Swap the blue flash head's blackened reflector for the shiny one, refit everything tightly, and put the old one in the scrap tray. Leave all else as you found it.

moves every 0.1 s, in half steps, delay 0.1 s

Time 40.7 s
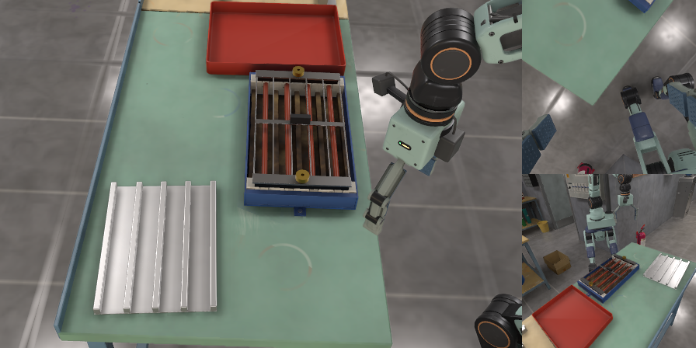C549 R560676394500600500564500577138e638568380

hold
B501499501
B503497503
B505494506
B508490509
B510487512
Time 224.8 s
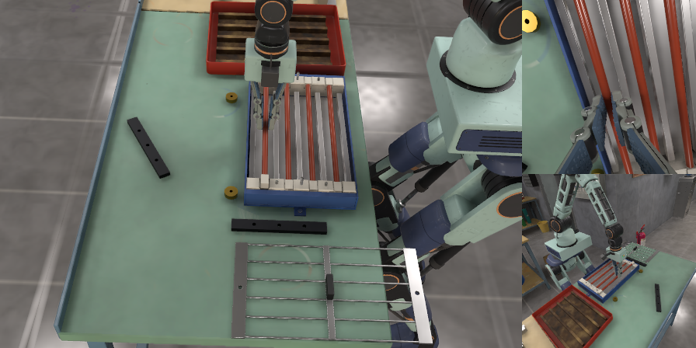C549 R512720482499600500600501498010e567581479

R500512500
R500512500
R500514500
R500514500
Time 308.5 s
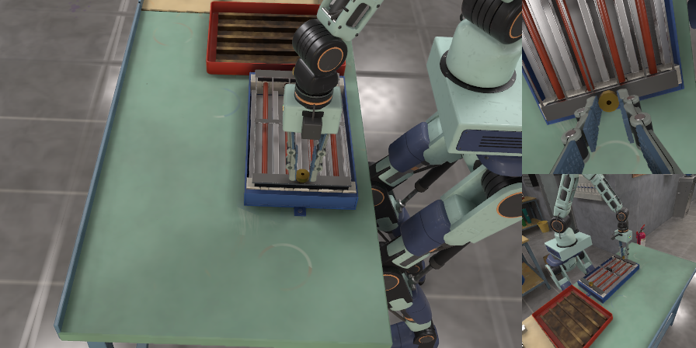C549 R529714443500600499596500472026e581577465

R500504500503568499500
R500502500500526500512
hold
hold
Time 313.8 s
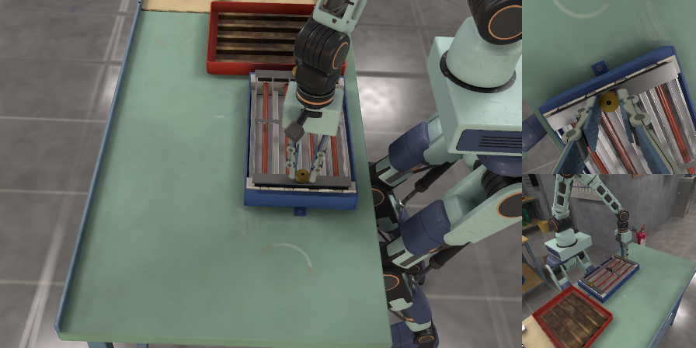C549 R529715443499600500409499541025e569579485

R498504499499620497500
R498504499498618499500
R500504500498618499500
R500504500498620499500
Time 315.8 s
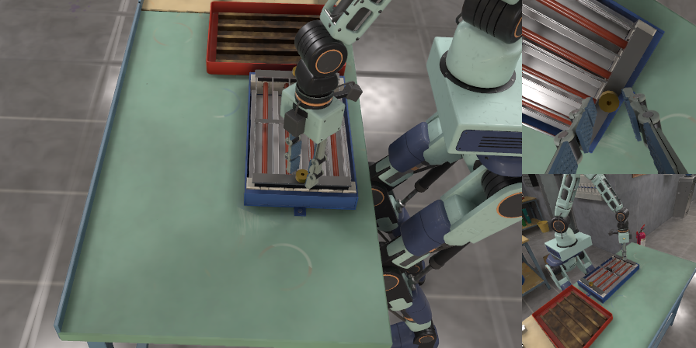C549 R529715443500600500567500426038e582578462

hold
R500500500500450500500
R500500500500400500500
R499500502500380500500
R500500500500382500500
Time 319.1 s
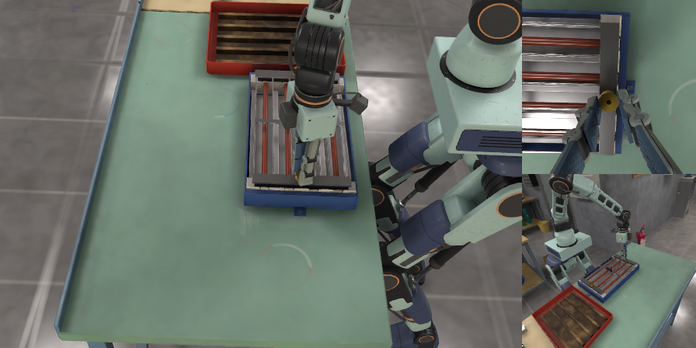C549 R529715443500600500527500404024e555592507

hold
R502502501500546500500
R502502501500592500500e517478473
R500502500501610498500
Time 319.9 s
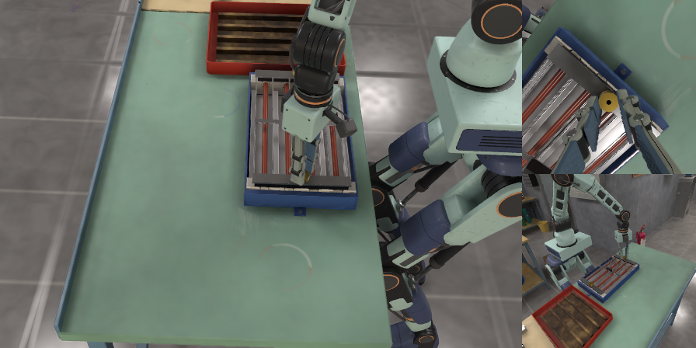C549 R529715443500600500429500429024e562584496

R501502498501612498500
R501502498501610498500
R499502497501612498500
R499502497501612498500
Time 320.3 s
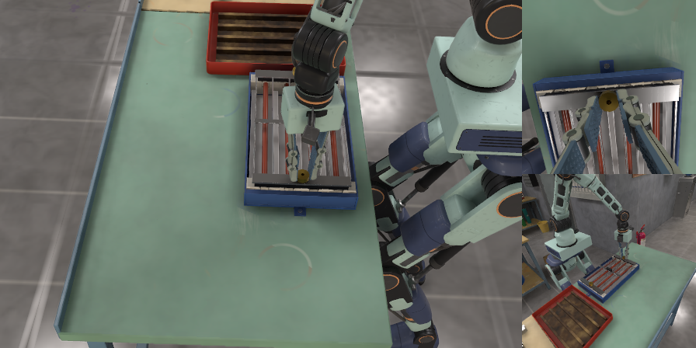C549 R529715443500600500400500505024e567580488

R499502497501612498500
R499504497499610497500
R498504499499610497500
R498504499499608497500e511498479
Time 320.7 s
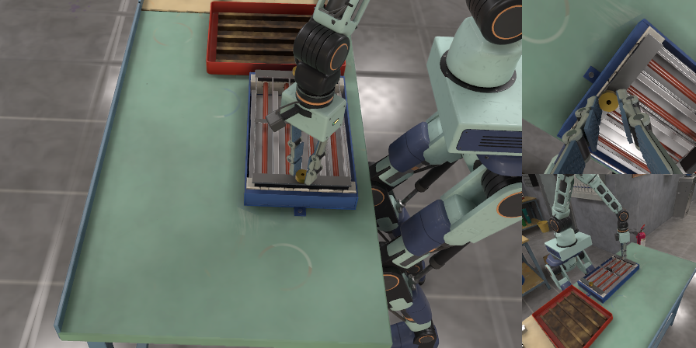C549 R529715443500600500437500577024e571578481

R498504499498612499500
R498504499500612500500
R498504499500610500500
R497504501498610499500
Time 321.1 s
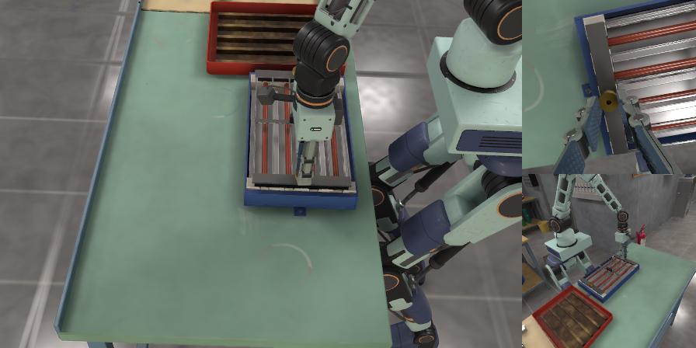C549 R529715443500600500514500599024e575577476

R497504501498612499500
R497504501500612500500
R499504502500610500500
R499504502500614500500e508500479
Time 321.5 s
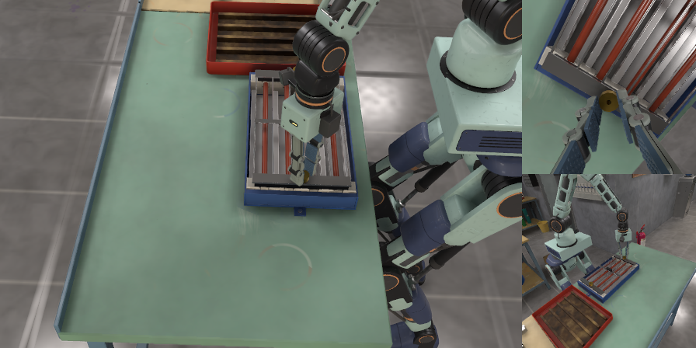C549 R529715443500600500583500556024e578577470

R499504502500612500500
R499504502501612498500
R499504502501612498500
R501504503501608498500
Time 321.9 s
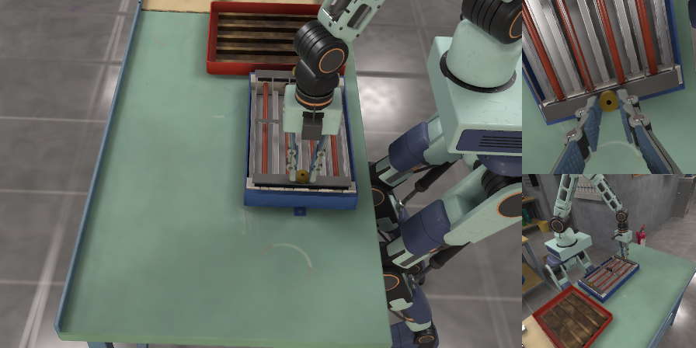C549 R529715443500600500597500475024e580577465

R501504503501602498500
R501504503501564498500
R501504503501524498514
hold
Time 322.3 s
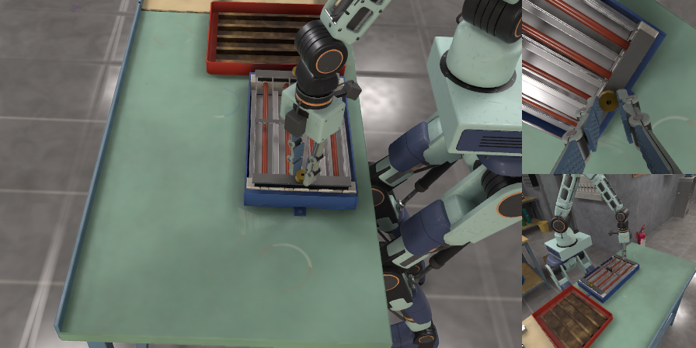C549 R529715443499600500566500425024e582578462

hold
R500500500500498500500
hold
hold
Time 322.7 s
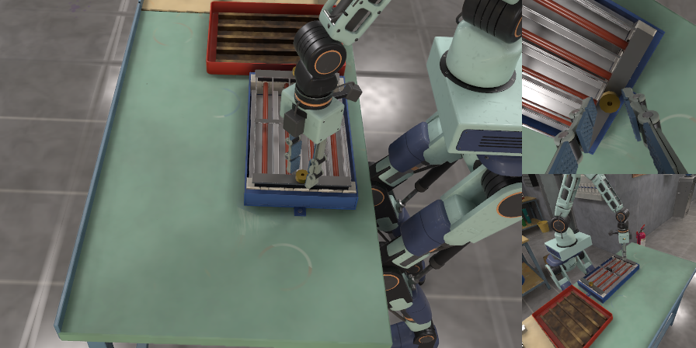C549 R529715443500600500566500425038e582578462

R501500498500450500500
R501500498500402500500
R499500502500384500500
R500500500500382500500
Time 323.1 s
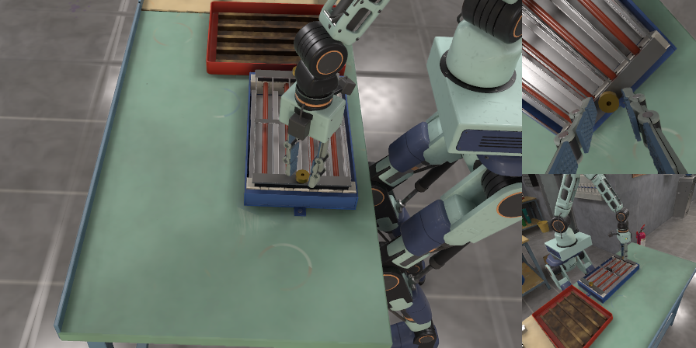C549 R529715443500600500593500463038e580577465

R500500500500382500500
R500500500500382500500
R500500500498384499500
R500500500498382499500
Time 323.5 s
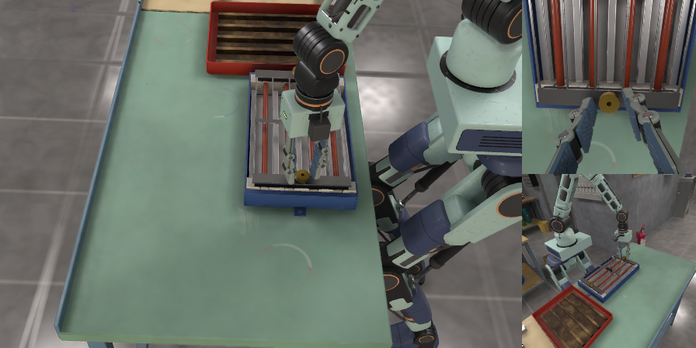C549 R529715443500600500588500548038e577577471

R500500500500384500500
R500500500500384500500e482504533
R500500500500384500500
R500500500499384502500
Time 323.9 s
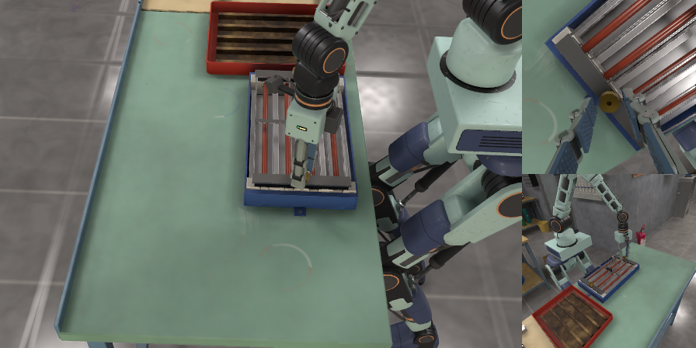C549 R529715443500600500519500598038e573578478

R501500498499380502500
R500500500500380500500
R499500502500382500500
R500500500500382500500
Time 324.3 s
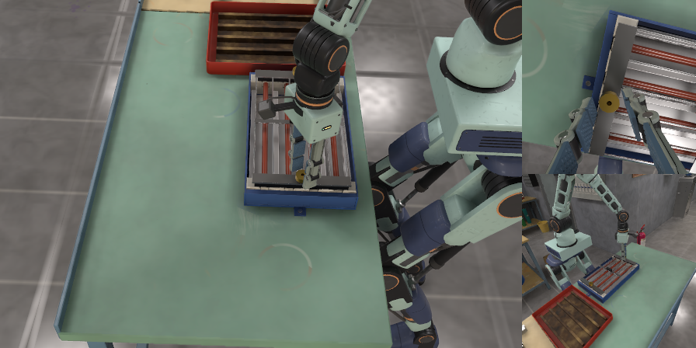C549 R529715443500600500436500577038e570579484

R500500500500382500500
R500500500500382500500
R500500500500384500500
R500500500500382500500e475516541
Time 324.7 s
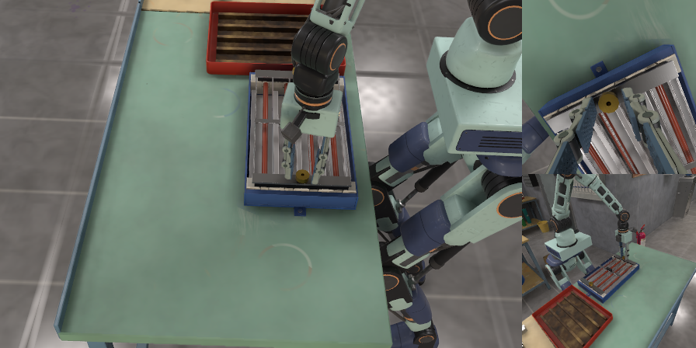C549 R529715443500600500401500511038e567581489

R498500499499384502500
R500500500499384502500
R502500501500382500500
R500500500500388500476
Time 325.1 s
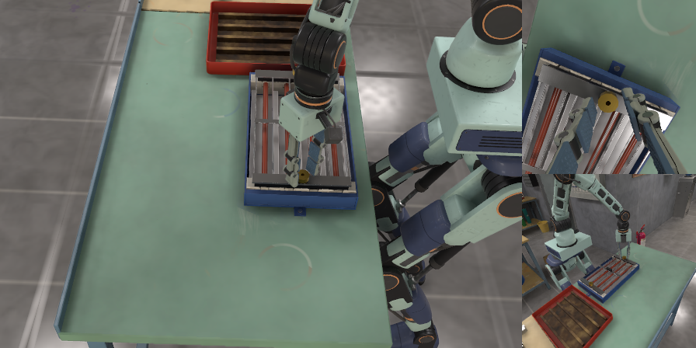C549 R529715443500600500437500423038e560586499

R498500499500432500500
R500500500500474500500
hold
hold
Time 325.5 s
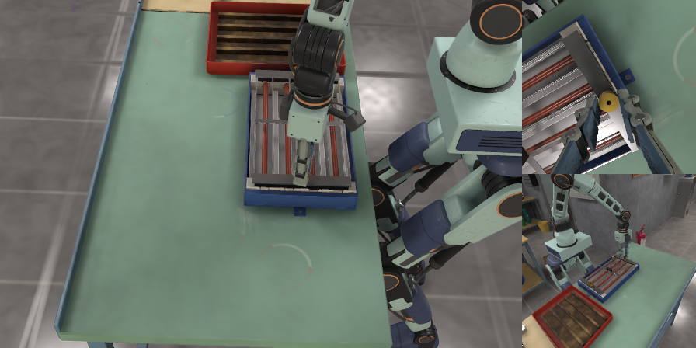C549 R529715443500600500474500404026e558588502

hold
hold
hold
R500500500500546500500
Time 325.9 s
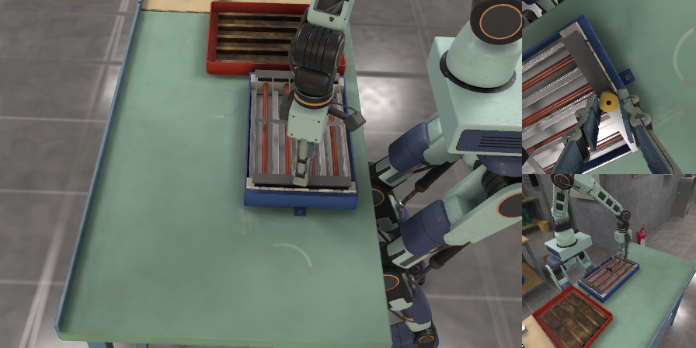C549 R529715443500600500473500404025e558588502

R500500500500590500500
R501500498500606500500
R501502498500606500500
R501502498500606500500e518486471
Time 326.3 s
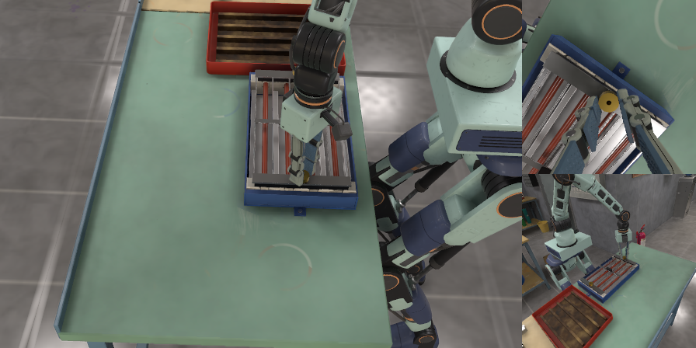C549 R529715443500600500422500438025e563583495

R501502498500610500500
R501502498501608498500
R499502497501608498500
R498502499501610498500
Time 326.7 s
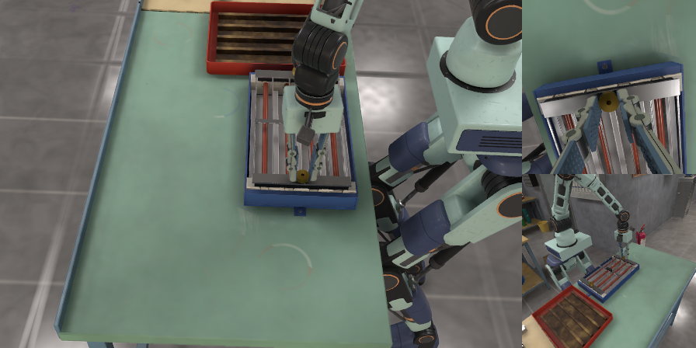C549 R529715443500600500401500514025e567580488

R498502499498610499500
R498502499498608499500
R498502499498606499500
R498502499498606499500
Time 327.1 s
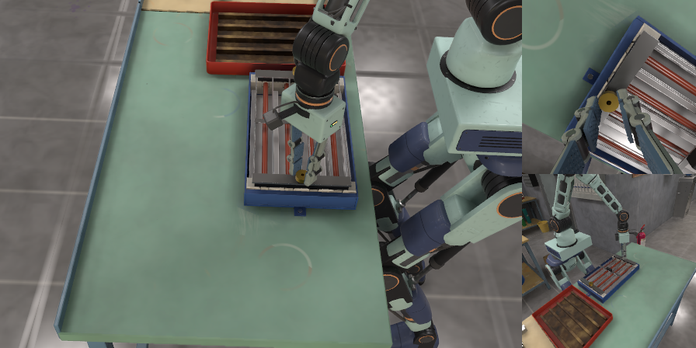C549 R529715443500600500443500582025e571579481

R498502499500608500500
R498502499500610500500
R498502499498610499500
R498502499498610499500
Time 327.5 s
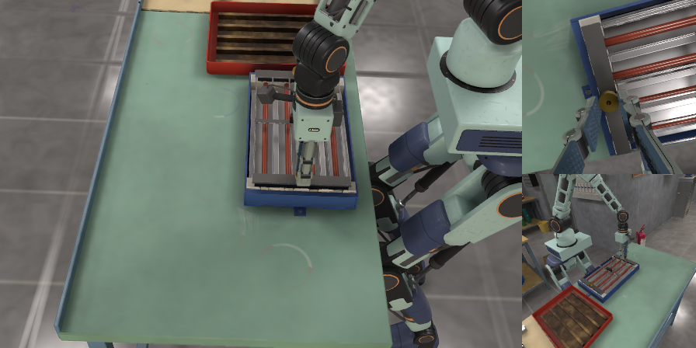C549 R529715443500600500519500598025e574578475

R497502501500606500500
R500500500500468500500
hold
hold
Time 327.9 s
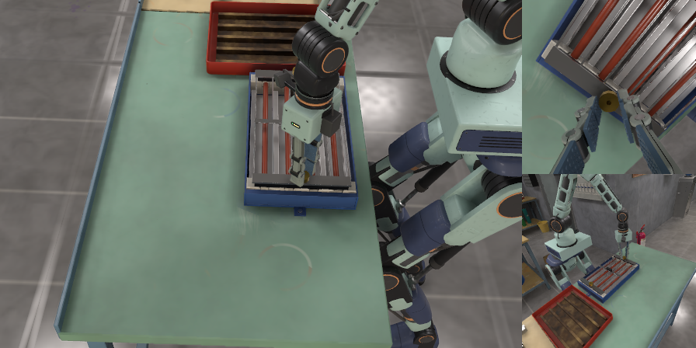C549 R529715443500600500540500592024e575578475

hold
hold
R497500501500510500500
R497500501502524501500
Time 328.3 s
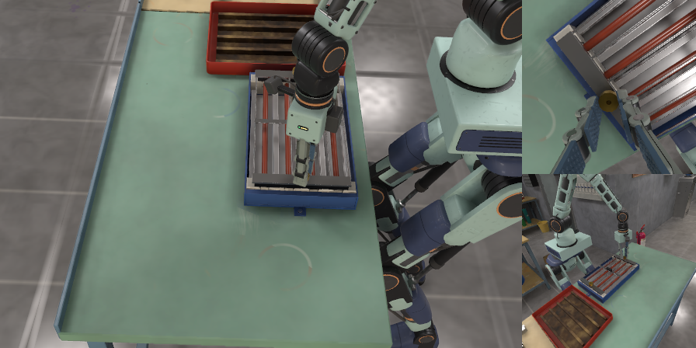C549 R529715443500600500538500593024e575578475

R500500500502534501500
R500500500500536500500
R500500500500538500500
R500500500500540500500
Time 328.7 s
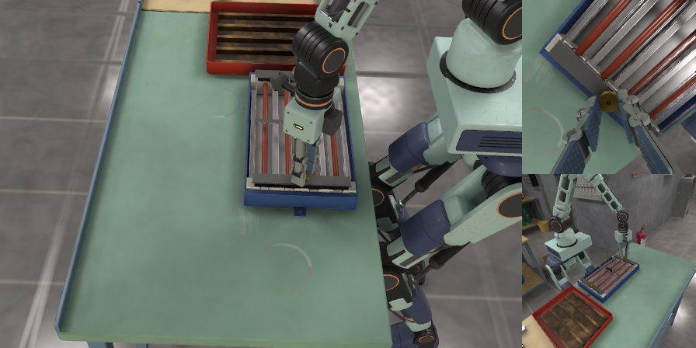C549 R529715443500600500557500582024e576577473

R500500500500538500500
R500500500500536500500
R500500500500526500500
hold
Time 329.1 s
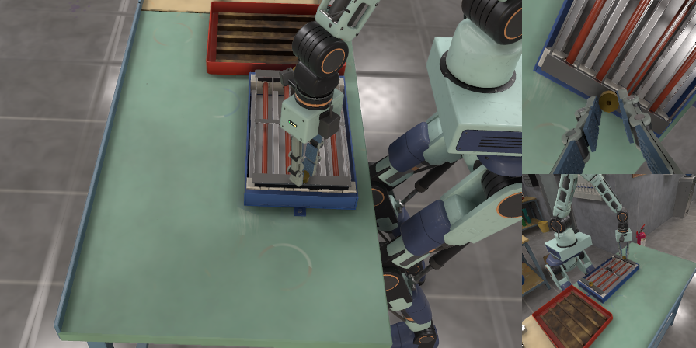C549 R529715443500600500572500569025e576577472

hold
R500500500500504500513
hold
hold
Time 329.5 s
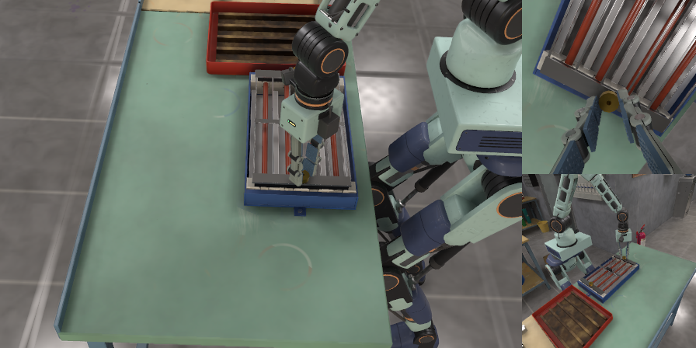C549 R529715443500600500574500567034e577577471

hold
R500498500
R500488500
R501472503
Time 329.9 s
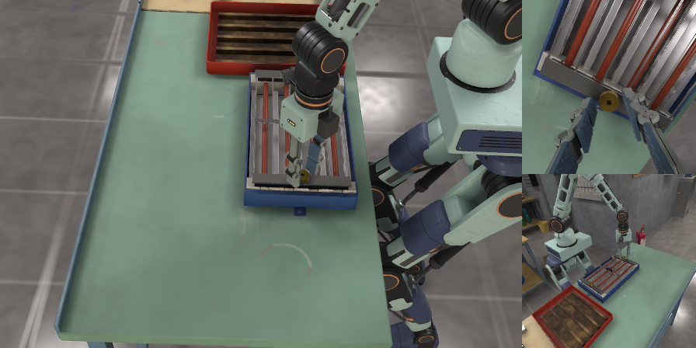C549 R529714443500600500575500567038e577577472

R503446507500492500500
R505422515500478500500
R512414531500456500500
R517416548500434500540
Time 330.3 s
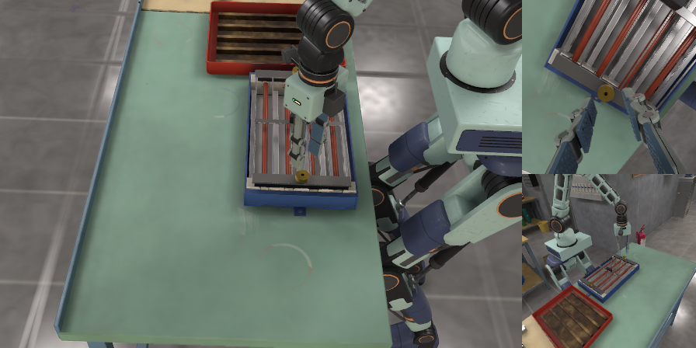C549 R531699446500600500562500578038e588571479

R523424561500416500540
R526432568500404500540
R525444565503406499540
R521452558503418499540
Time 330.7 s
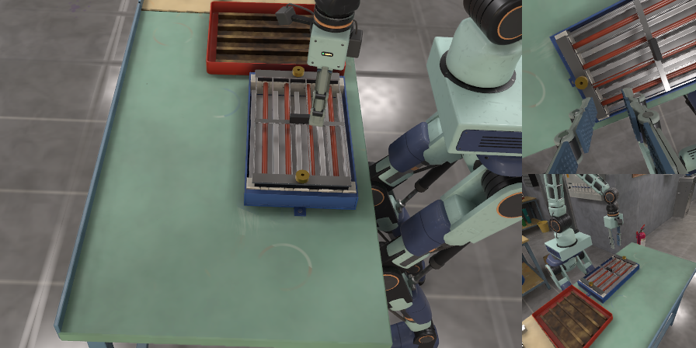C549 R535686458499600499509501600041e601567486

R514466542501440498540
R511478528501462498540
R504490512503482499540
R501498503503494499540
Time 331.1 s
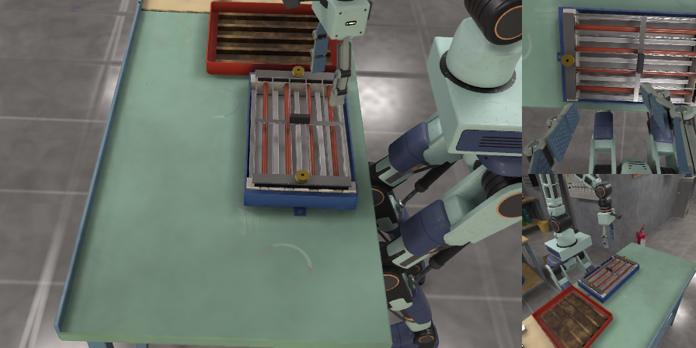C549 R539679466499600500470500595099e611565489

R498502499501500498539
hold
R500500500
hold
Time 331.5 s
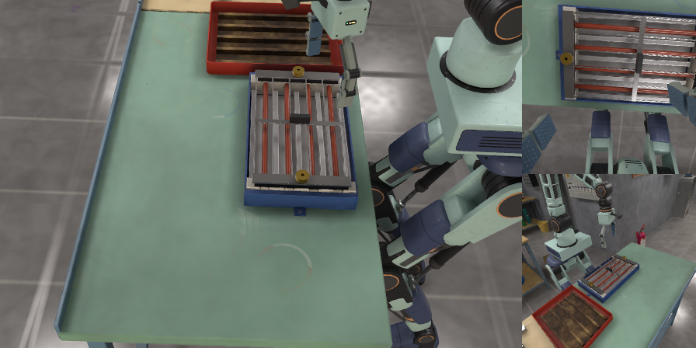C549 R538679466500600500470500595138e611565489

hold
hold
hold
hold
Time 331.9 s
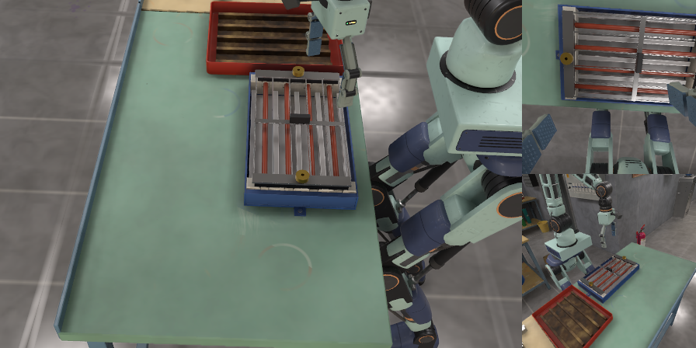C549 R538679466500600500470500595138e611565489

hold
hold
hold
hold
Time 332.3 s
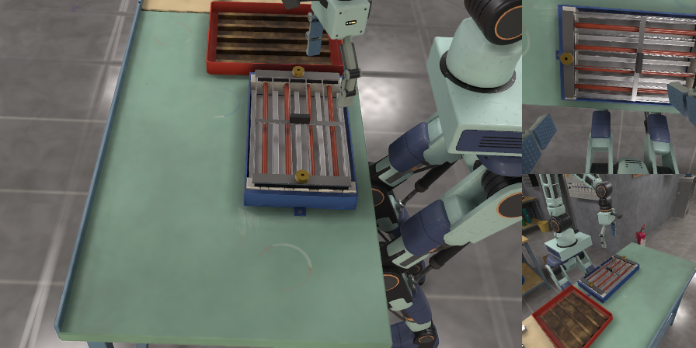C549 R538679466500600500470500595138e611565489

done
